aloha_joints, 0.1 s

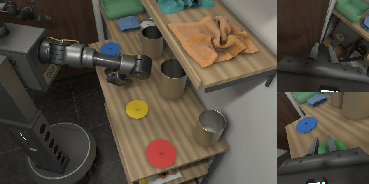R joints 52 80 -122 131 51 -34 -125, 422 -410 70, 86 9 -50, 10 -99 0, 29. L joints 86 43 -109 100 -20 -32 -72, 687 221 134, 74 -28 -61, -35 -94 0, 29. Torso joints 758. Camera -680 -825 1207, 60 16 -78, 24 -97 -1
[1.507, 0.758, -1.898, 1.747, -0.349, -0.551, -1.261, 0.26, 0.903, 1.391, -2.129, 2.285, 0.894, -0.597, -2.185, 0.26, 0.758]

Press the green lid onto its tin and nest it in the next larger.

[1.507, 0.758, -1.897, 1.746, -0.349, -0.550, -1.261, 0.26, 0.792, 1.385, -2.158, 2.266, 1.072, -0.523, -2.261, 0.26, 0.758]
